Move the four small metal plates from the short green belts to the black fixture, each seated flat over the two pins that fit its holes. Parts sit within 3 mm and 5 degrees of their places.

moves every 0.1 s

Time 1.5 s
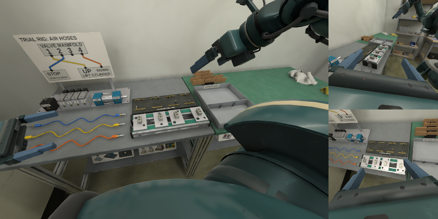C543 R533538342463573558585502552110e618526283 L419569305589506546545514412110e393592213

hold
B503502495
B509506483
B518512466
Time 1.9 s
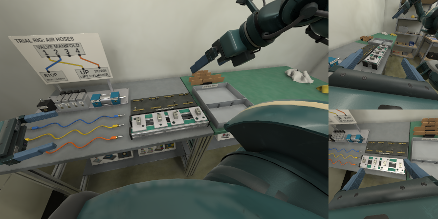C543 R533538342463573558585502552110e617526284 L418569305589506546545514412110e393592212

B527517451
B535522438
B539524431
B540524428
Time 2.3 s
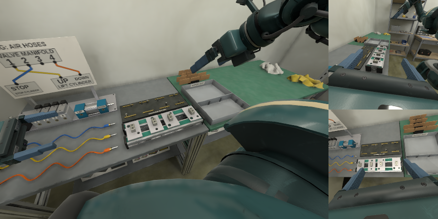C543 R533538342463573558585502552110e618526286 L419569305589506546545514412110e395592209

B539523430
B535521437
B529518447
B520513462
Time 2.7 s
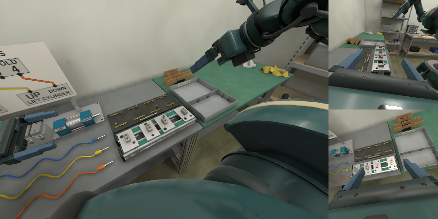C543 R533538342463573558585502552110e618526284 L419570305589506546545513412110e394592211

B511507478
hold
hold
hold
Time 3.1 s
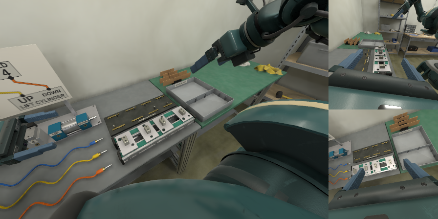C543 R533538342463573558585502552110e617526283 L419569305589506546545514412110e392592213

hold
hold
hold
hold
R499506503500500500460
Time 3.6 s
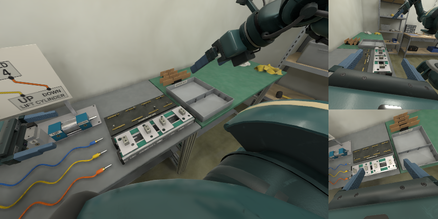C543 R533538342463573558585502552110e618526283 L419569305589506546545514412110e393592213

R497514508499500499460
R496525513497500498460
R495534517494500496460
R494544521489499493460
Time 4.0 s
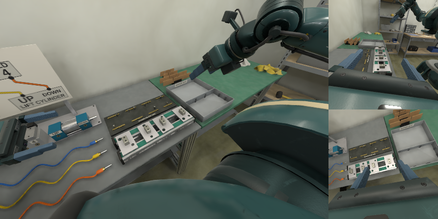C543 R531550348466578553585501552075e617525287 L419569305589506546545514412110e393592213

R494553523484499489500
R494558523481499487500
R494559522480499486500
R495559520480498486500
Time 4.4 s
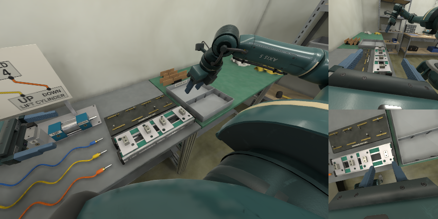C543 R528574358481594529585501553049e608533308 L419569305589506546545514412110e393592213

R496559519480498486500
R496558518481499487500
R496556518484499488500e465535529
R496549516490499492500
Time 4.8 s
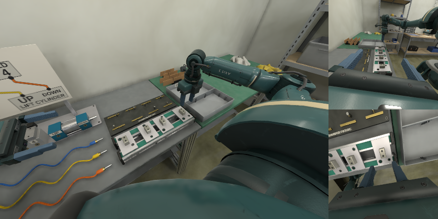C543 R526598365498600503583500555049e594550324 L419569305589506546545514412110e393592213

R496540514495499496500
R497529510
R498519507
R499509504
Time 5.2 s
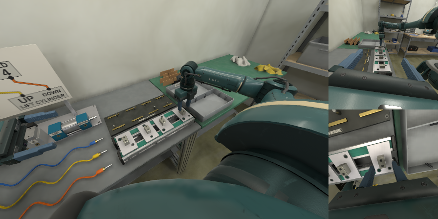C543 R525609369500600500583500556049e589556327 L418569305589506546545514412110e393592213

R500503501
R500500500500500500500
hold
hold
R499504500
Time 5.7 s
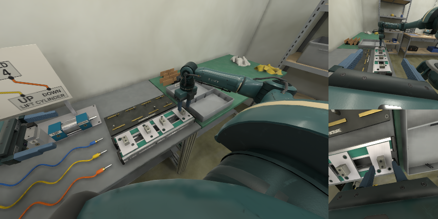C543 R525610369500600500583500556049e588556327 L418569305589506546545514412110e393592213

R499509500500500500493
R498515500
R497517500500500500484
R497515500
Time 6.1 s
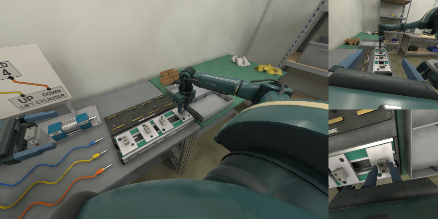C543 R524616369500600500583500556033e588558327 L419569305589506546545514412110e393592213

R499511499
R500507499
hold
hold
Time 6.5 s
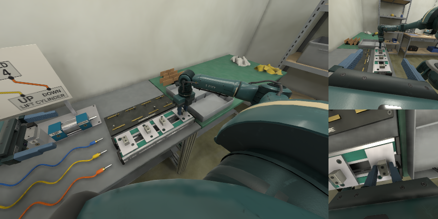C543 R524618368500600500583500556033e587559327 L419569305589506546545514412110e393592213

R500499500500500500480
hold
hold
hold
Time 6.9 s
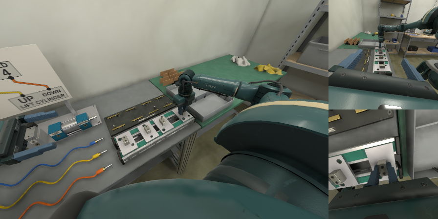C543 R524618368500600500583500556022e587559327 L419569305589506546545514412110e393592213

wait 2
R499493500
R497485501500499500500
R484479502500494500500
R470478503500487500500
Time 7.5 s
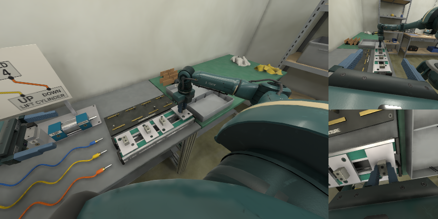C543 R522613369500600500581500558022e585559328 L418569305589506546545514412110e392592213

R459485504500472500500
R457492505500459500500
R461498504500452500500
R466498504500450500500
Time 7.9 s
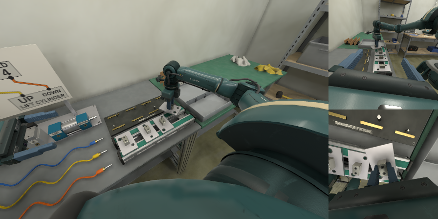C543 R505609370500600500542500591022e571562335 L419569305589506546545514412110e393592213

R469499504500451500500
R469499503500451501500
R468500503500450501500
R469500504500450500500
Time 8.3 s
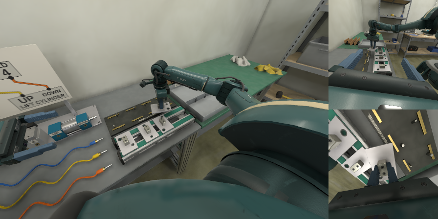C543 R494609372500600500481500598022e560562338 L419569305589506546545514412110e393592213

R469499504500450500500
R469499504500450500500
R469499503500450500500
R469499503500450500500
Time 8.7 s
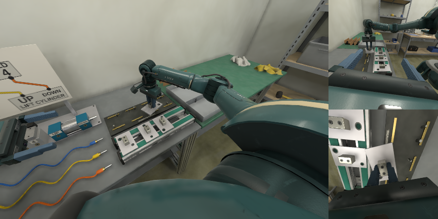C543 R479609373501600500416500554022e547560341 L419569305589506546545514412110e393592213

R468499503500450501500
R468500504500450501500
R466501504500450500500
R463503504500452500500
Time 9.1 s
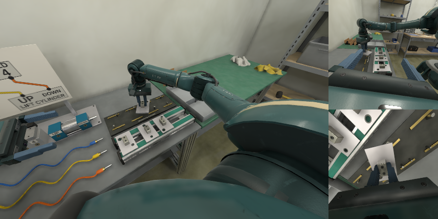C543 R466609375500600500401500486022e534558341 L419569305589506546545514412110e392592213

R460508504500460500500
R462514504500470500500
R474516503501483500500
R487516502
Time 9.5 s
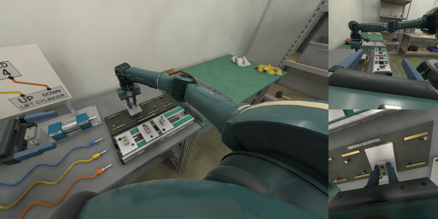C543 R451614376500600500417500445022e516556337 L419570305589506546545514412110e393592213

R497513501500499500500
R500509500
R500504500
hold
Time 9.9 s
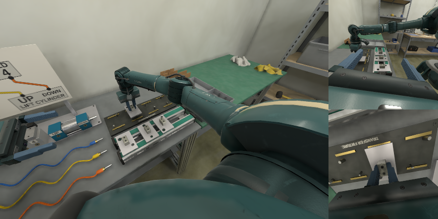C543 R451619376500600500417500444022e514558335 L419569305589506546545514412110e393592213

hold
hold
R500500500
R501502499501500501500
R502504499501500502500
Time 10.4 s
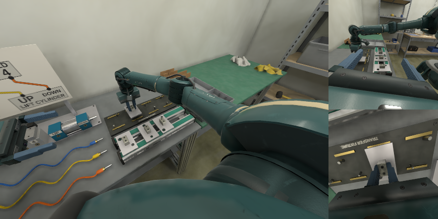C543 R451619376499600501417500444022e514558336 L419569305589506546545514412110e393592213

R502505500
R501505500
R499506499
R500505500
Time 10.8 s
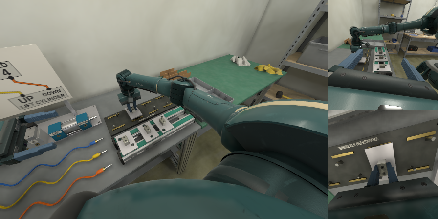C543 R451622376499600501417499444022e515559336 L419569305589506546545514412110e393592213

R500505500
R500505500
R500505500
R500504500
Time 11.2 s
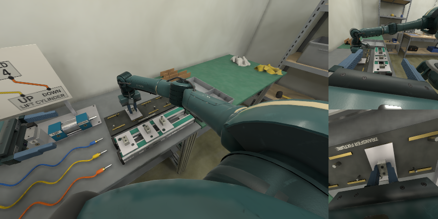C543 R451624376499600501417499444022e515560335 L419569305589506546545514412110e393592213

R500505500
R500504500
R500504500
hold
hold
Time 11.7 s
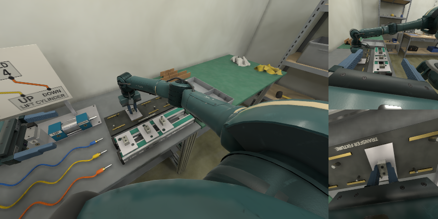C543 R451625376499600500417499444022e514561335 L418569305589506546545514412110e392592213

R500503500500500500526
R500502500
hold
R500498500
